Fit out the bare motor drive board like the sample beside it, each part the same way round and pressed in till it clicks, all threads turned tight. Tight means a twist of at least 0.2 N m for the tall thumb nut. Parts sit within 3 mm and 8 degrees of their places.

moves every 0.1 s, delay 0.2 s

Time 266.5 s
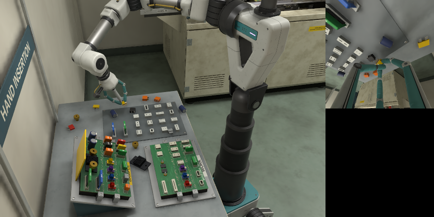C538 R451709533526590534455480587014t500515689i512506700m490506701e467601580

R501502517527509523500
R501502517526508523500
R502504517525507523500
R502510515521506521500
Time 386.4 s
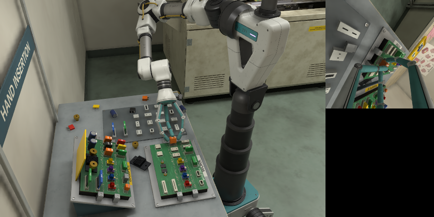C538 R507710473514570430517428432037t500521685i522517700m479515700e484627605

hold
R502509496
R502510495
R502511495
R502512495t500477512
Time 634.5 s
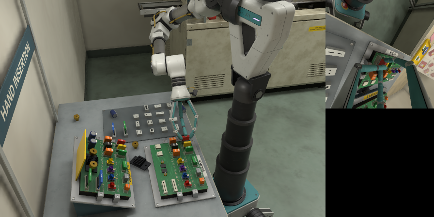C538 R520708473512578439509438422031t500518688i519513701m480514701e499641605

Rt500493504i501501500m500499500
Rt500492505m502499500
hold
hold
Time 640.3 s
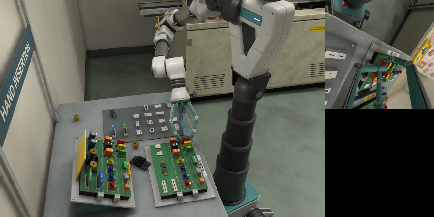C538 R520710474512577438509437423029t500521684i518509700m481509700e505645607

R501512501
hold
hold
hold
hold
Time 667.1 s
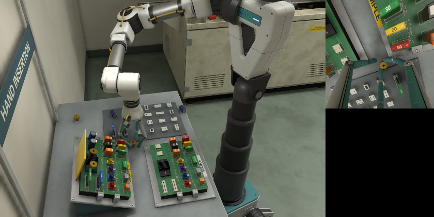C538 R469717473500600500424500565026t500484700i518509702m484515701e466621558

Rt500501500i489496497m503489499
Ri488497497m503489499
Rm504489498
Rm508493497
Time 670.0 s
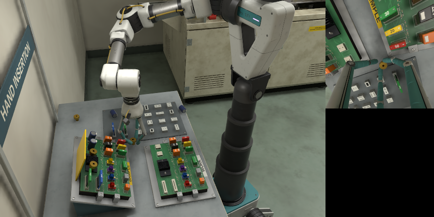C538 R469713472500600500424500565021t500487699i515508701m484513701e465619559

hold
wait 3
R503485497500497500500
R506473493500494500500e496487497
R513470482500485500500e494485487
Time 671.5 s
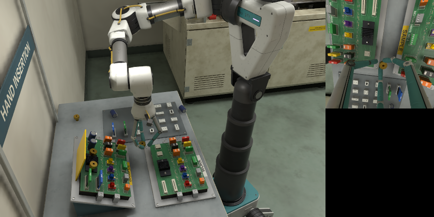C538 R482701454500600500401501516021t500487699i515508701m484513701e463614542

R530489460500466500500
R529489461499466500500
R528490462499467500500
R525496466499471500500
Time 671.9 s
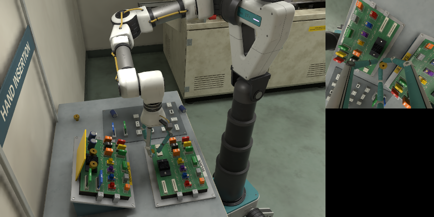C538 R491698442501600500403501478021t500487699i515508701m484513701e464612527

R521505472500476501500
R514516482500484501500
R508523490
R503519497
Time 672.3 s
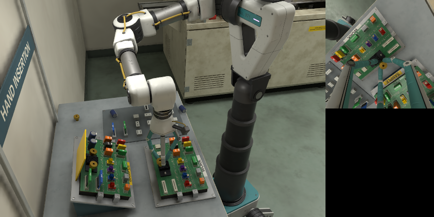C538 R498697431500600500414500449021t500487699i515508701m484513701e467612515

R502511499499499500500
hold
hold
R501499500
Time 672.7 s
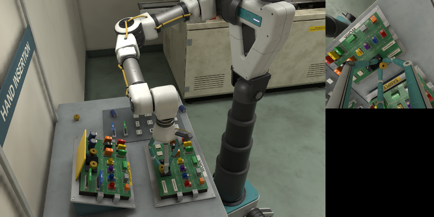C538 R499703430500600500417500444021t500487699i515508701m484513701e469615512

R501499500
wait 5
R501500500
R501502500
R500503500
R501503500
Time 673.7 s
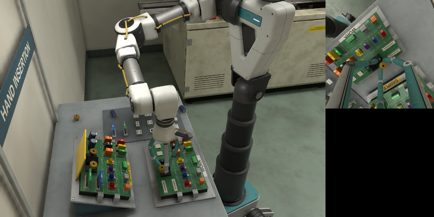C538 R499703430500600499417500444021t500487699i515508701m484513701e469615512

R501502499
R501502499
R501503499
R501503500
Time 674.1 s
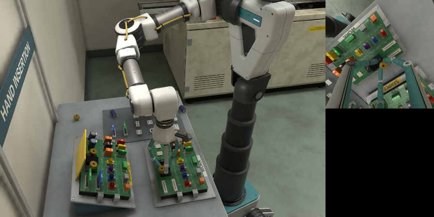C538 R499705430500600499417500444021t500487699i515508701m484513701e469615512

hold
hold
R501500499
hold
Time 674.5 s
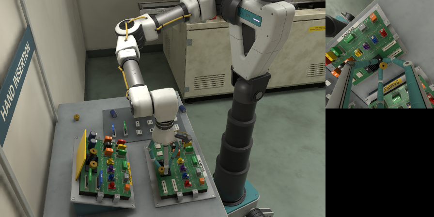C538 R499706430500600499417500444021t500487699i515508701m484513701e469616512

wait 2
R502499500501522500500
R502499500501544500500
R502499500500562500500
R501499500500568500500
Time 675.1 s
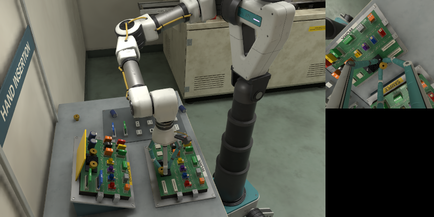C538 R499706430500600500412500453021t500487699i515508701m484513701e469616512

R501499500500571500500
R501498499500571500500
R501499500500572500500
R502499500500572500500
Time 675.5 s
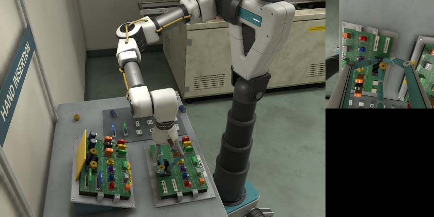C538 R499706430500600500403501525021t500487699i515508701m484513701e470619513

R502499501501572500500
R502500501501572500500
R502500501501572500500
R501500501501572500500
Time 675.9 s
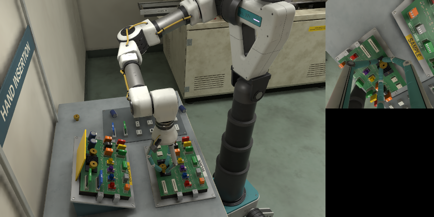C538 R499706430500600499450501586021t500487699i516506700m485513700e471623514

R501500501501572500500
R501500501500572500500i491503498
R501500501500572500500
R502499500500572500500
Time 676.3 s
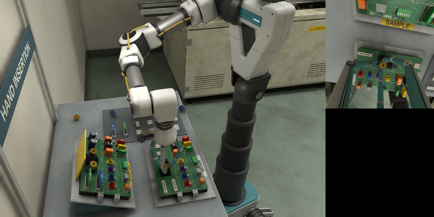C538 R499706430500600500526500597021t500487699i516506700m484513700e472627514

R502499500501571500500
R502499499501571500500
R501499499501572500500
R501499499501572500500e510521502
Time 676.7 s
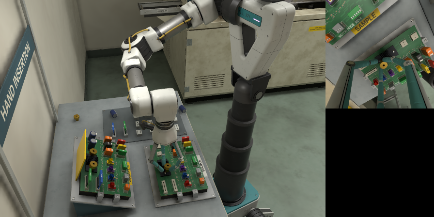C538 R499706430501600500587500549022t500487699i517507700m485513700e474632516

R501499500500572500500
R502499500500572501500
R502499500500572501500
R502499499501568500500
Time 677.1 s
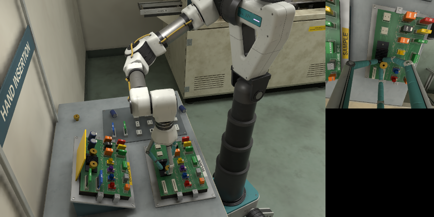C538 R499706430501600500596499473022t500487699i517507700m485513700e477638516

R501499499500550500500
hold
hold
hold
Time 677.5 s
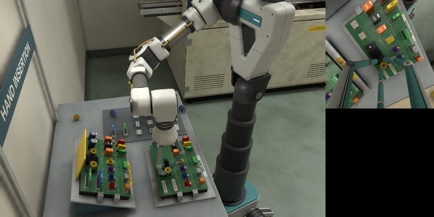C538 R499706430500600500558500418022t500487699i517507700m485513700e480644516

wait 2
R501498500
R501496500
R501495499
R501495499
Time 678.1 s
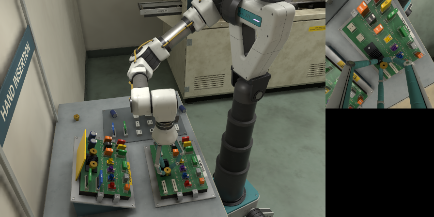C538 R499706430500600500553500415022t500487699i517507700m485513700e481645517

hold
hold
R502498500
hold
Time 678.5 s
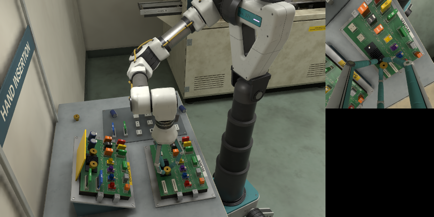C538 R499705430500600500553500415022t500487699i517507700m485513700e480645516

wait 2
R501497499
R501496499
hold
R502497500
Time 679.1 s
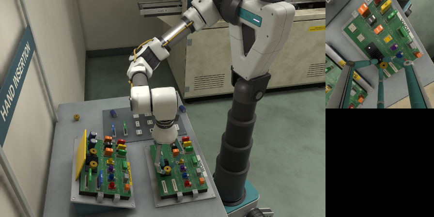C538 R499704430500600500553500415022t500487699i517507700m485513700e480645516

hold
hold
hold
R501499499500480500500
R501499499500459500500
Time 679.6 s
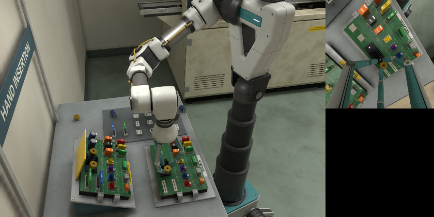C538 R499703430500600500553500415022t500487699i517507700m485513700e480644516

R501499499500442500500
R501499500500435500500
R501499500500433500500
R501498500500433500500
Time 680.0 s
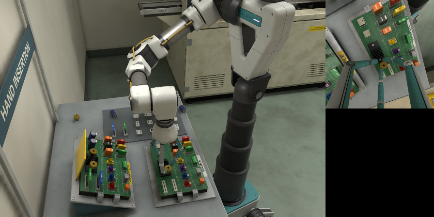C538 R499703430500600500578500438022t500487699i517507700m485513700e478641516

R501499500500432500500
R502499500500432500500
R502499499500432500500
R501499499499432500500
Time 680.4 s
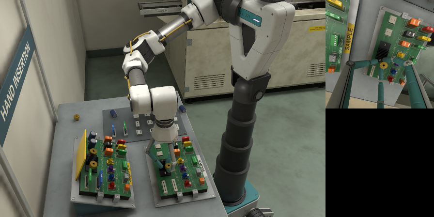C538 R499703430500600500600500506022t500487699i517507700m485513700e475635516

R501499499499432500500
R501499500499432500500
R501499500500433500500
R501498500500436500500
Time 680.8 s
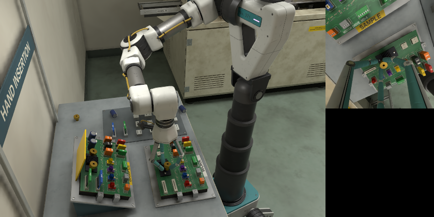C538 R499704430500600500569500573022t500487699i517507700m485513700e473630515

R501499500500453500500
hold
R502499500500489500500
hold
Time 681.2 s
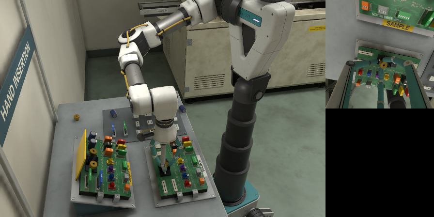C538 R499703430500600500512500599022t500487699i517507700m485513700e471625514

hold
R501499500
hold
hold
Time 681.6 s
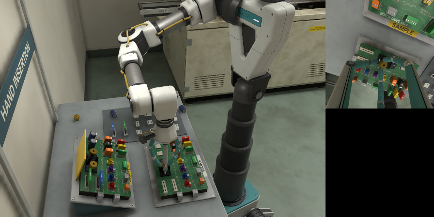C538 R499703430501600500497500600022t500487699i517507700m485513700e471625514

hold
hold
R501499500500500501500
hold
hold
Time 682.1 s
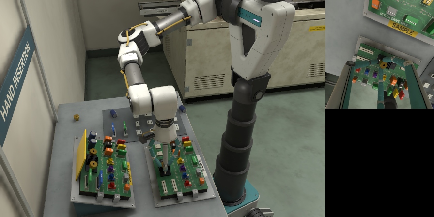C538 R499703430501600500497500600022t500487699i517507700m485513700e471625514

hold
hold
R502500499
R503501498501500499500
R503502498
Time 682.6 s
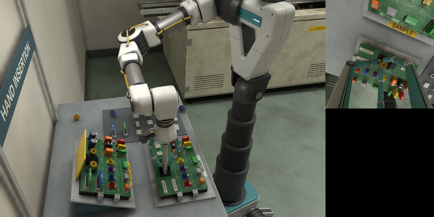C538 R499703430500600500497500600022t500487699i517507700m485513700e471625514

R503503499
hold
R502503500
R501503500
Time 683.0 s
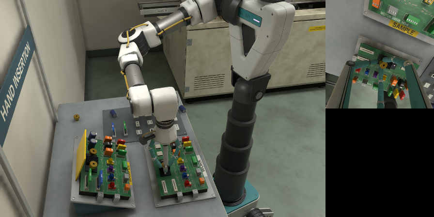C538 R500704430501600500497500600022t500487699i517507700m485513700e471625514

R501504500
R501503500
hold
hold
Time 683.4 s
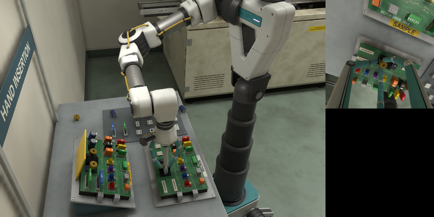C538 R500705430501600500497500600021t500487699i517507700m485513700e472626514

hold
R501500500500521500500
R501500500500542500500
R502500500501559500500
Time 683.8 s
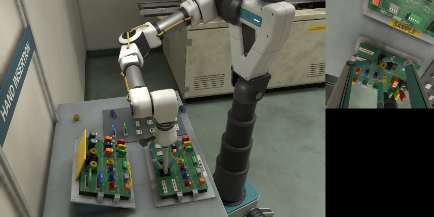C538 R500706430501600500497500600021t500487699i517507700m485512700e472626514

R502499500501566500500e507518503
R502499500501568501500
R501499500501569501500
R501499499501569501500
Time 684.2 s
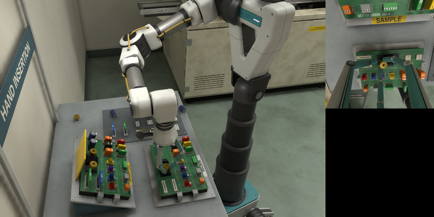C538 R500706430501600500547499588021t500487699i517506700m485512700e473629514

R501499499501569501500
R502499499501569500500
R502499500501569501500
R502499500501569500500
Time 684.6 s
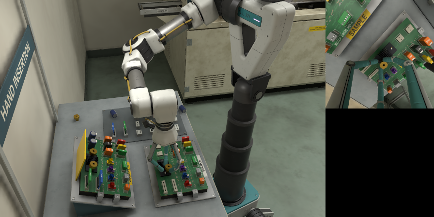C538 R500706430501600501592499540021t500487699i517507700m486513700e475635515

R501499500501568501500
R501499499501568501500
R501499499501565501500
R501499499500548501500
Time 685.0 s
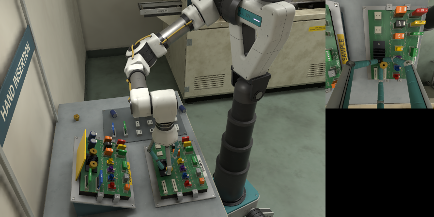C538 R500706430501600501590499457021t500487699i517507700m486513700e478640516

R501499500500528500500
R501499500
hold
hold
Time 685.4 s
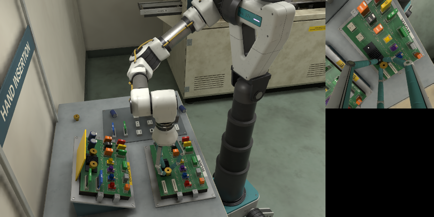C538 R500706430501600501552500415021t500487699i517507700m486513700e481645516

hold
R502497500
R502496500
R501495499
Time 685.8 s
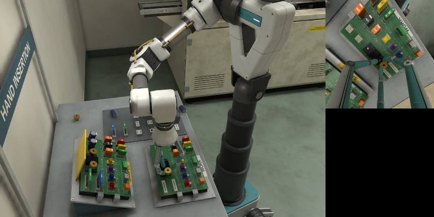C538 R500706430501600501549500413021t500487699i517507700m486513700e481645516

R501495499
hold
hold
hold
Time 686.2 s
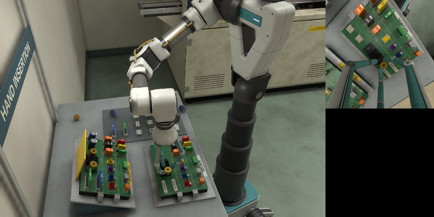C538 R500705430501600501550500413021t500487699i517507700m486513700e481645516

hold
R502497500
R502495500
hold
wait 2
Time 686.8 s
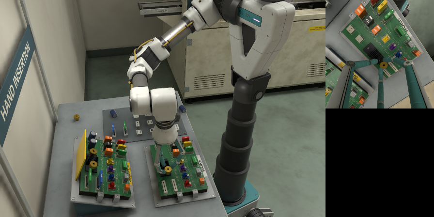C538 R500704430501600501550500413021t500487699i517507700m486513700e481644516

hold
R501499499500479500500
R501499499500458500500
R501499499499442500500
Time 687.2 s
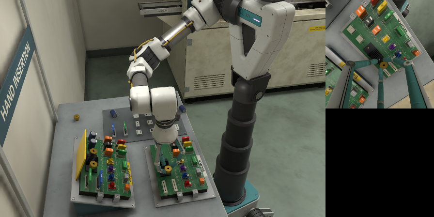C538 R500704430501600501550500413021t500487699i517507700m486513700e481644516

R501499500499435500500
R501499500499433500500
R501499500499433500500
R501499500499433500500
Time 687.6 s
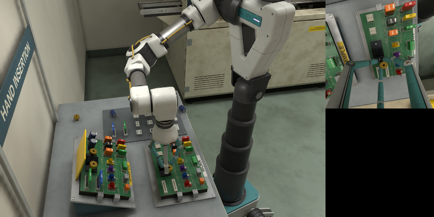C538 R500704430501600501591499458021t500487699i517507700m486513700e478640515

R501499500500433500500
R501498500500432500500
R501499499500432499500
R502499499499432499500
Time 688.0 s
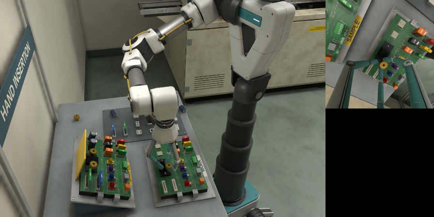C538 R500704430501600500598499521021t500487699i517507700m486513700e475634515

R502499500499432499500
R501499500499432500500
R501499500499436500500
R501499500499453500500
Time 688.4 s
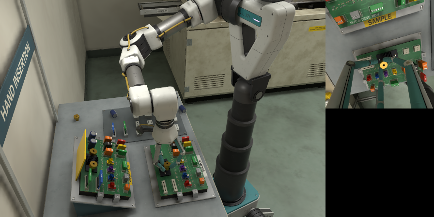C538 R500704430501600501549499587021t500487699i517507700m486513700e473629514

R501499500500473500500
hold
hold
hold
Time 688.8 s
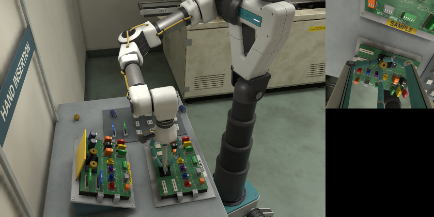C538 R500704430501600500502500600021t500487699i517507700m486513700e471625514

hold
hold
hold
hold
R502500499
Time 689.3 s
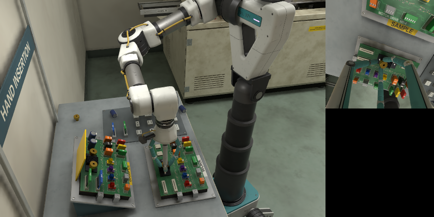C538 R500704430501600501501499600021t500487699i517507700m486513700e471625514

R502501499499500501500
hold
R501502500
R501502500500500501500
R501502500
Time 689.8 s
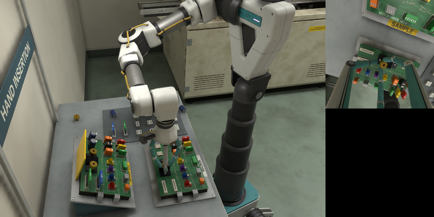C538 R500704429500600500501500600021t500487699i517507700m486513700e471625514

R501503500
R501504500
hold
hold
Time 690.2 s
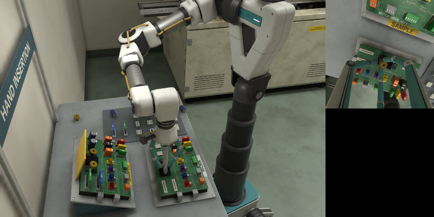C538 R500705430500600500501500600021t500487699i517507700m486512700e471625514

hold
R502500500500520500500
R502500500500541500500e504513503
R502500500500558500500
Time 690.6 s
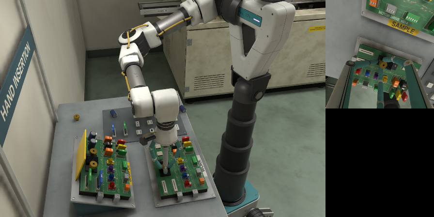C538 R500706429500600500501500600021t500487699i517507700m485512700e472626514

R501499500500565500500
R501499500500567500500
R501499500500567500500
R502499499500567500500
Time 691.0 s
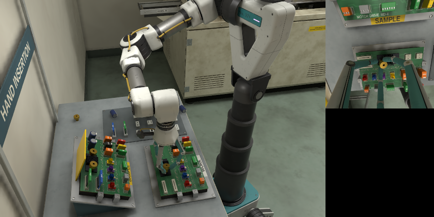C538 R500706430500600500550500587021t500487699i518507700m486512700e473630514

R501499499500567500500
R502500499500568500500
R501499499500568500500
R502499499500568500500
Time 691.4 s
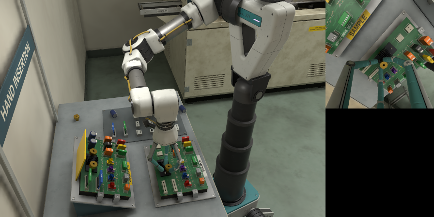C538 R500706430500600500595500530021t500487699i518508701m486513700e475635515

R502499500500567500500
R501499500500567501500
R501499500501564500500
R501499500500547500500
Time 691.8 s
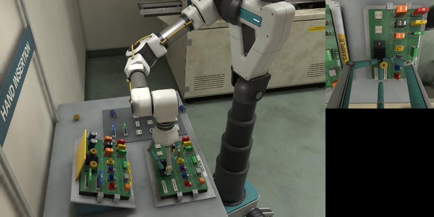C538 R500706430500600500594500466021t500487699i518508701m486513700e478640516

R501499500500527500500
hold
hold
R501499499
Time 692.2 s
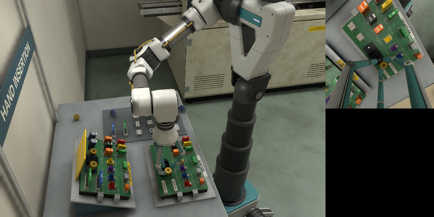C538 R500706430500600500553500415021t500487699i518508701m486513700e481645516

hold
R501498499
R501497499
R501496500
R502495500
